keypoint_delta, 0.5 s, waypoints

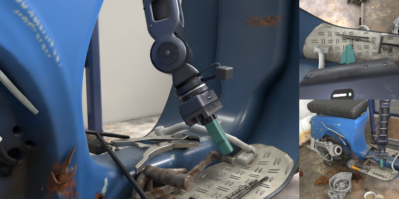R 154 199 566, 48 84 -26, -47 -1 -88, 0. Camera 523, 0 17 99, 100 1 0

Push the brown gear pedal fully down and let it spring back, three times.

R503530502502499504498499497
